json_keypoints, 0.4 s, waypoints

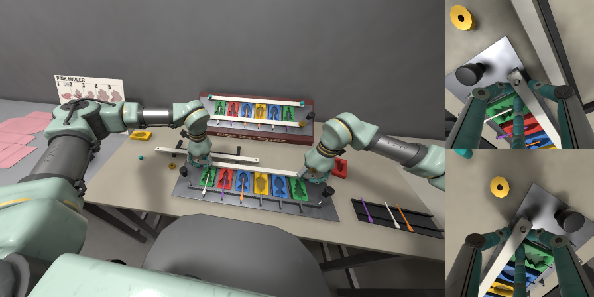R 471 -260 41, 0 0 -100, -100 1 0, 27, tips 0 -25 147, 17 11 146, -17 10 145. L 471 160 40, 0 0 -100, 100 0 0, 25, tips 0 25 147, 14 -12 145, -14 -11 144. Base. Camera 105 13 541, 68 11 -73, 16 -99 0
{"right": {"points": [471.4, -259.7, 160.5, 494.9, -259.7, 40.5, 447.6, -259.3, 40.6], "thumb": [0.0, -25.3, 147.4], "index": [16.8, 10.7, 145.9], "middle": [-16.7, 10.5, 144.6]}, "left": {"points": [471.7, 160.4, 160.2, 493.8, 160.3, 40.1, 448.9, 160.4, 40.2], "thumb": [0.0, 24.8, 147.2], "index": [14.1, -11.6, 145.4], "middle": [-14.4, -11.3, 144.1]}, "base": [0.0, 0.0, 0.000]}

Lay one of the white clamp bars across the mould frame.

{"right": {"points": [463.1, -271.0, 190.5, 495.4, -271.2, 70.5, 430.6, -270.8, 70.6], "thumb": [0.0, -30.3, 146.4], "index": [26.1, 14.9, 145.8], "middle": [-25.7, 14.9, 146.0]}, "left": {"points": [471.9, 160.3, 200.2, 502.8, 160.6, 80.0, 439.9, 160.1, 80.3], "thumb": [0.0, 30.8, 146.5], "index": [25.4, -15.2, 145.9], "middle": [-24.7, -15.3, 146.1]}, "base": [0.2, 0.5, -0.001]}
